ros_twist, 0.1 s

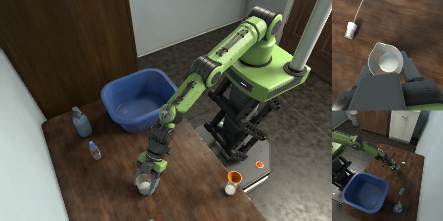R 662 195 33, 53 27 -80, 45 -89 0, 55. Camera 760 596 925, -30 -58 -76, -87 49 -3

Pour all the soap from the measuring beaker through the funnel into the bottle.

twist: {linear: {x: -0.019, y: 0.012, z: 0.071}, angular: {x: -0.13, y: 0.00, z: 0.17}}
gripper: {position: 0.052}
